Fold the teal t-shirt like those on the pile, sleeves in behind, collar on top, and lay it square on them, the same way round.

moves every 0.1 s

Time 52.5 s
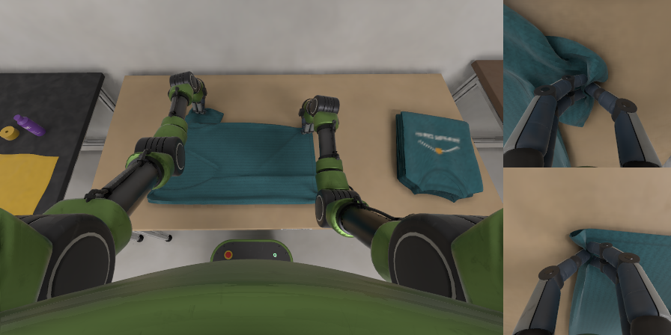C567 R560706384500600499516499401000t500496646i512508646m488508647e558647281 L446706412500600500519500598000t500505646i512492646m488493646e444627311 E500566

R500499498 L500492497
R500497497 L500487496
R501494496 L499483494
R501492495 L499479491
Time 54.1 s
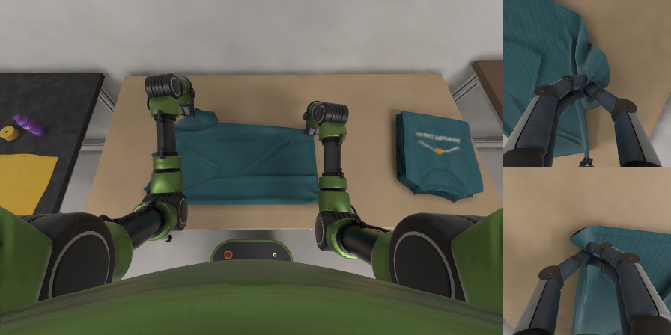C567 R561695375500599511516510402000t500497646i512508646m488508647e558652266 L444674383500599511519489598000t500505646i512492646m488493646e444648278 E500566

R500497486506500500500 L498493455505500500500
R500499486506500500500 L499497455505500500500
R500500487506500500500 L499504455505500500500
R500501487506500500500 L500508455506500500500
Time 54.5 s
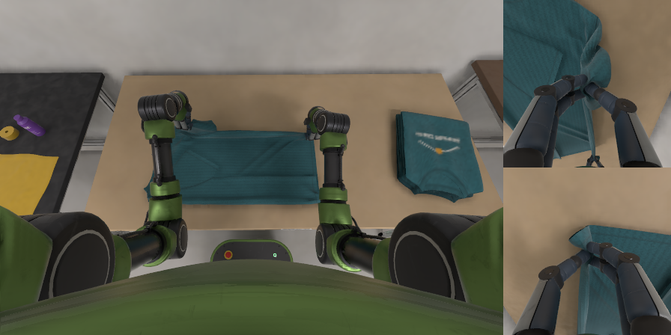C567 R561694371500598518516517403000t500497646i512508646m488508647e557653258 L443673368500598518519482597000t500505646i512492646m488493646e445653261 E500566

R500502487506500500500 L500513455506500500500
R500502488507500500500 L500516457506500500500
R500503488507500500500 L499518460506500500500
R500504488507500500500 L499520463507500500500
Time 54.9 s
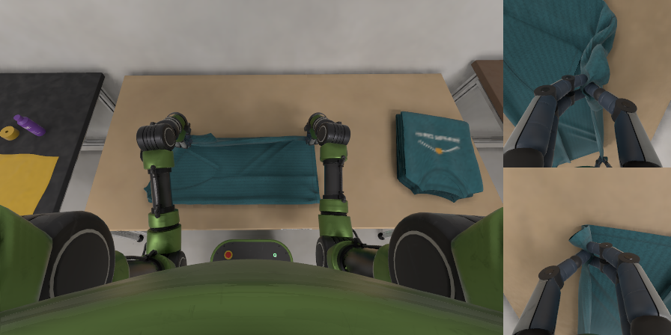C567 R561695367500597525516525404000t500497646i512508646m488508647e557654250 L443678354500597525519475595000t500505646i512492646m488493646e446654241 E500566

R499504489507500500500 L500523466507500500500
R499505490507500500500 L500525469507500500500
R500506490506500500500 L500526472506500500500
R500506491506500500500 L500525475506500500500
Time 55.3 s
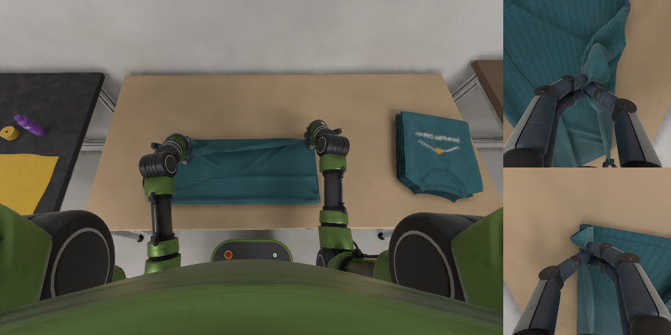C567 R560697364500594533516532407000t500497646i512508646m488508647e556654243 L443686343501594533519467593000t500505646i512492646m488493646e448652223 E500566

R500506492505500500500 L500523478505500500500
R499506493504500500500 L500521481504500500500
R499505494504500500500 L500518484504500500500
R499504495 L500516486
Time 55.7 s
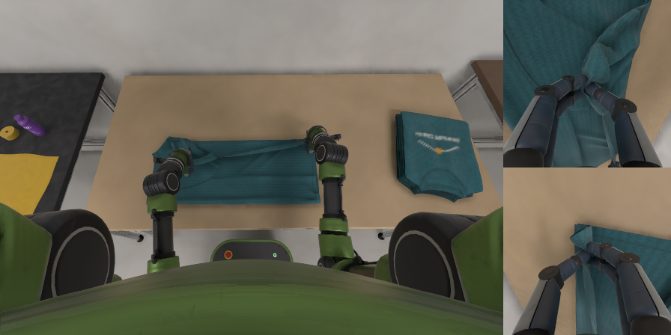C567 R560699362500593538516537409000t500497646i512508646m488508647e556654239 L443694337501592538519462591000t500505646i512492646m488493646e450649214 E500566

R500504496502500500500 L500514489502500500500
R500504497502500500500 L499511492502500500500
L500508495
R500502498 L500505496
